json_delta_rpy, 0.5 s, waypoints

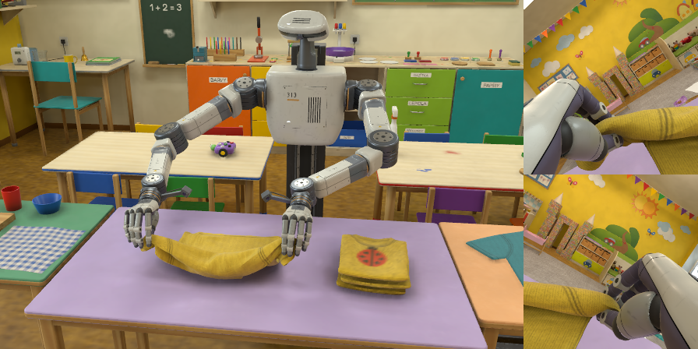R 810 -373 100, 69 14 -71, 72 0 69, 0, tips 17 38 124, 23 53 126, 2 48 126, -12 47 122, -28 49 109. L 811 -3 102, 68 -7 -73, -73 1 -69, 0, tips 14 -39 125, 20 -51 126, 5 -50 126, -12 -46 122, -28 -49 110. Camera 1933 89 752, -92 -13 -37, -13 99 -1

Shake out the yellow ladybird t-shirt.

{"right": {"position": {"x": 26.1, "y": -2.4, "z": -16.5}, "rotation": {"roll": -0.4, "pitch": 2.5, "yaw": -0.2}, "thumb": {"thumb_x": 2.3, "thumb_y": 29.7, "thumb_z": -14.3}, "index": {"index_x": -3.7, "index_y": -17.8, "index_z": -7.9}, "middle": {"middle_x": 2.8, "middle_y": -8.3, "middle_z": -4.3}, "little": {"little_x": 0.5, "little_y": 0.8, "little_z": 0.9}}, "left": {"position": {"x": 25.7, "y": -1.7, "z": -16.0}, "rotation": {"roll": 1.1, "pitch": 2.1, "yaw": 1.6}, "thumb": {"thumb_x": 4.7, "thumb_y": -31.9, "thumb_z": -15.5}, "index": {"index_x": -0.6, "index_y": 18.9, "index_z": -8.9}, "middle": {"middle_x": -0.3, "middle_y": 10.7, "middle_z": -5.8}, "ring": {"ring_x": 0.0, "ring_y": 0.1, "ring_z": 0.0}, "little": {"little_x": 0.2, "little_y": -0.8, "little_z": 0.0}}}
